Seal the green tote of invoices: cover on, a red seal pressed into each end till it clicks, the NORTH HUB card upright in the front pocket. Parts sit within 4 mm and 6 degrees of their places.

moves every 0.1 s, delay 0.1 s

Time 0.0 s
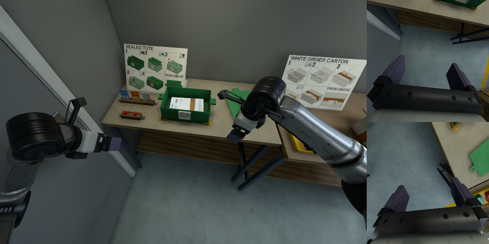C552 R549607322492599515549491587094e611587264 L437602305521588543597488477094e374617259

hold
R500498500 L500498500
R500492500e500492500 L500492500e500492500
R500483500e500483500 L500483500e500483500
R500476501e500476500 L500476501e500477501
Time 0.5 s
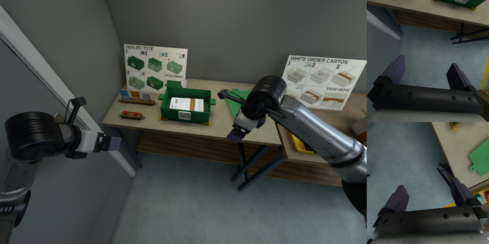C553 R548604324492599515550491586094e609585265 L436599308522588543596488476094e372616263

R500473500e500476501 L500473500e501476503
R500474500e500477501 L500474500e501476503
R500477500e500478500 L500477500e500477501
R500479500e500479500 L500480500e500479499
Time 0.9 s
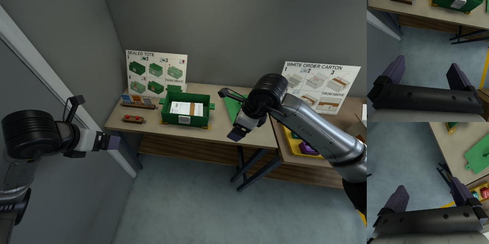C552 R554604324492599515550491586094e616586265 L443599308522588543596488476094e379616263

R500480500e500479500 L500480500e500479499
R500479500e500478500 L500479500e500479499
R500480500e500479500 L500480500e499479499
R500483500e501481499 L500483500e499481497
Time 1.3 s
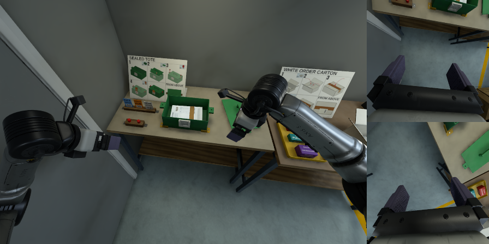C552 R549604326492599515549491587094e610585267 L437599309522588543596488477094e374616264

R500491500e501488499 L500491500e499488496
hold
hold
hold
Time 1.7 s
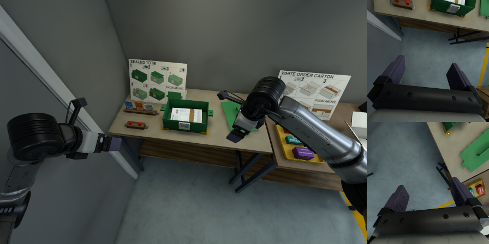C552 R546607321492599515549491587094e607586263 L434602304522588543596488477094e370617258

R500499500
L500499500
B504500499
B513500495
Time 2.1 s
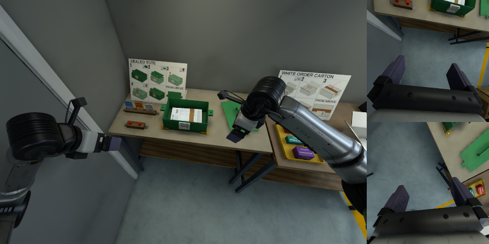C552 R546607321492599515549491587094e608586263 L434602304522588543596488477094e370617259

B526500491
B539501486
B550502483
B558502480
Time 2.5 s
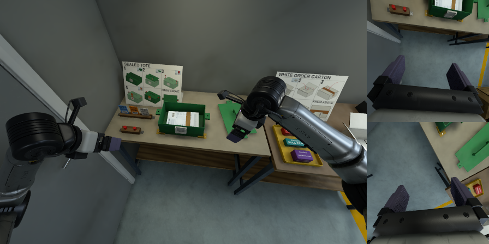C553 R548605327492599515550491586094e609585267 L436600311522588543596488476094e371615263

B564503478
B568505476
B569506476
B566506477
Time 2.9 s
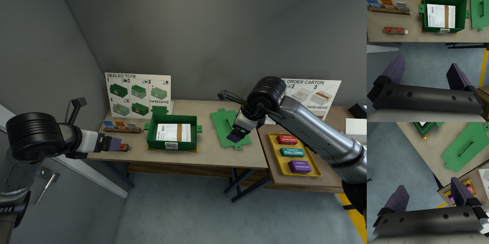C553 R548606328492599515549491587094e609586267 L436601311522588543596488477094e372616261

B561507479
B554507481
B545507484
B535506487
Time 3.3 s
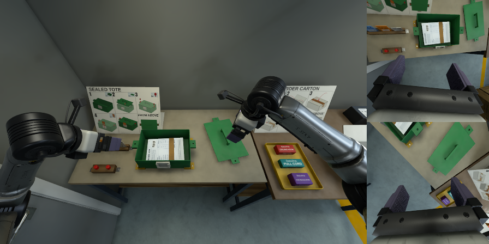C553 R554604327492599515550491586094e616584266 L443599310522588543596488476094e378615262

B523504492
B510502496
hold
hold
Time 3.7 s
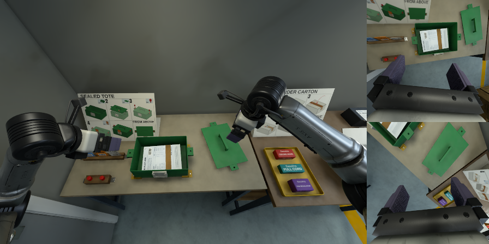C553 R551607324492599515549491586094e612587264 L439602307522588543596488476094e375617261

hold
hold
hold
hold
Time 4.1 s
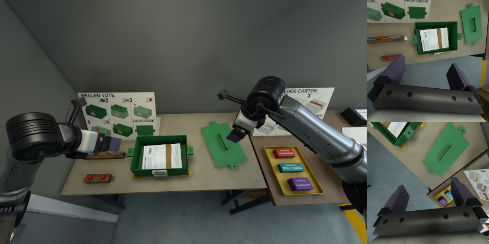C553 R551607324492599515549491586094e612587265 L439602307522588543596488476094e375617261

hold
R501508504501503501460
R503517509501506502460
R505531516502510503460
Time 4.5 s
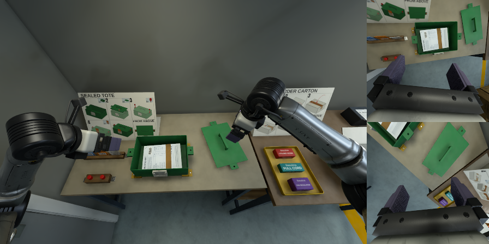C553 R551609325491598516552491585094e612587265 L439602307522588543596488476094e375617261

R507539522504513504500
R508546525504515505460
R509548526504516506460
R509550527505517506460
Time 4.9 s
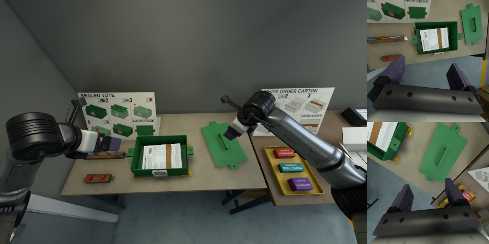C553 R554626334489597522567491574067e612595263 L439602307522588543596488476094e375617262

R509550527505517506500
R509549527505517505500
R509548528505517505500
R508549527505517505500
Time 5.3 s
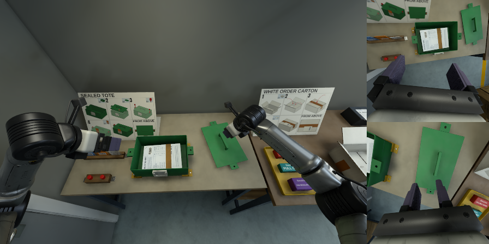C553 R558646345488594530583493555032e608605262 L439602307522588543596488476094e375617262

R509549527505517506500
R509549526505517506500
R508548524504516505500
R506543519503512504500
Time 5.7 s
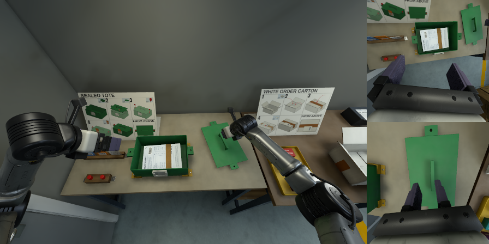C553 R561666356488591539594498533032e600614263 L439602307522588543596488476094e375617262

R504536514503508502500
R503525507
R501516503
R500507501
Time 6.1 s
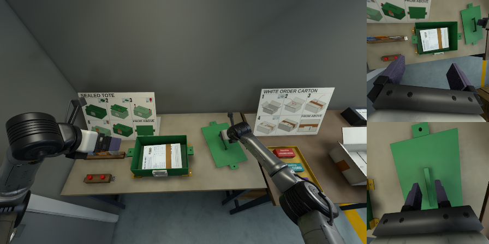C553 R563679360490590542597500524032e591620264 L439602307522588543596488476094e375617262

hold
hold
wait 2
R500506499500500501500
R501512497
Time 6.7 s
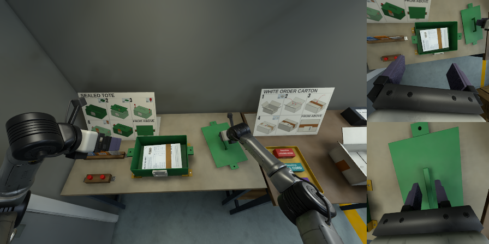C553 R563681360490590543597500524032e590620264 L439602307522588543596488476094e375617262

R500518497
R500520499
R499518500
R500513500
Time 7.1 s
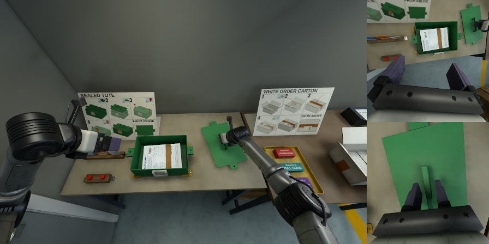C553 R563687360489590542597501524032e588622264 L439602307522588543596488476094e375617262

R500507500
R500503500
hold
R500500500500500500468
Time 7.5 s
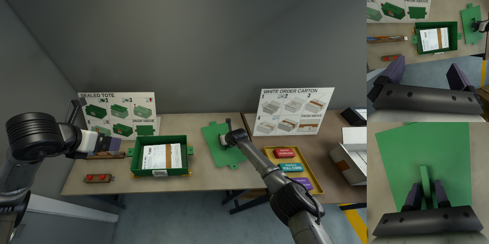C553 R563691360489590543597500524032e585623264 L439602307522588543596488476094e375617262

hold
hold
hold
hold
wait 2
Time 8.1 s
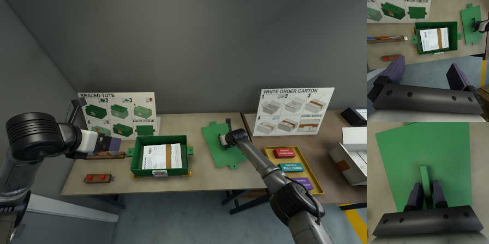C553 R563691360489590543597500524020e585623264 L439602307522588543596488476094e375617262

hold
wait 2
R500491500
R499480500500499500500
R496465500500496500500
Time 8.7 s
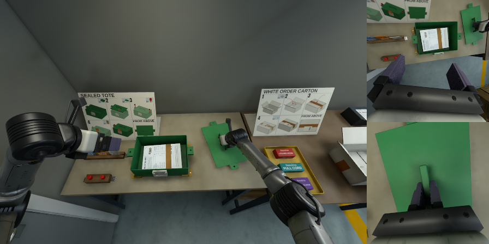C553 R563690359489590542597501524014e586623264 L439602307522588543596488476094e375617262

R491455498500491500500
R481452495500486500500
R474456493500483500500
R466463491500481500500
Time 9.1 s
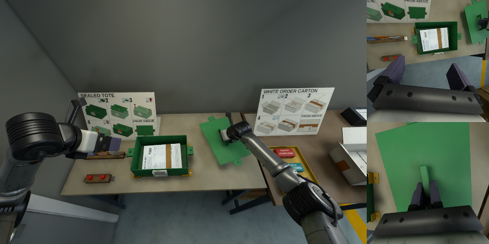C553 R559674358485590541594500535014e594618264 L439602307522588543596488476094e375617262

R462468489500480501500
R458472488500480501500
R456476487500480500500
R453481487500480500500
